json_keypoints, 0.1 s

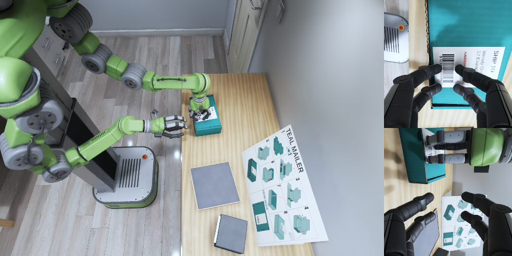R 477 -52 998, 93 13 -34, 33 5 94, 44, tips 19 -30 146, 18 30 146, -18 30 147, -18 -30 147. L 565 57 927, 3 0 -100, 99 14 3, 20, tips 19 18 146, 18 -18 146, -18 -18 146, -18 17 146. Base. Camera 512 -572 1867, 1 51 -86, 100 -3 -1
{"right": {"points": [365.4, -67.9, 1038.8, 466.6, -54.0, 968.3, 487.9, -50.8, 1028.1], "thumb": [18.6, -29.8, 146.4], "index": [18.4, 29.8, 146.5], "middle": [-18.4, 30.1, 147.0], "ring": [-18.4, -30.0, 146.5]}, "left": {"points": [561.2, 57.3, 1047.3, 584.7, 60.2, 927.9, 545.1, 54.7, 926.7], "thumb": [18.6, 18.3, 146.3], "index": [18.4, -17.7, 146.3], "middle": [-18.4, -17.8, 146.4], "ring": [-18.4, 17.2, 146.3]}, "base": [0.0, 0.0, 0.000]}

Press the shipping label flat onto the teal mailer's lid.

{"right": {"points": [366.7, -68.0, 1038.3, 467.8, -54.1, 967.5, 489.3, -50.9, 1027.6], "thumb": [18.6, -30.0, 146.4], "index": [18.4, 29.5, 146.3], "middle": [-18.4, 30.2, 147.0], "ring": [-18.4, -29.6, 146.5]}, "left": {"points": [560.2, 63.1, 1052.6, 582.8, 66.2, 933.1, 542.9, 60.7, 932.2], "thumb": [18.6, 18.3, 146.4], "index": [18.4, -18.2, 147.1], "middle": [-18.4, -18.7, 146.6], "ring": [-18.4, 19.0, 147.0]}}
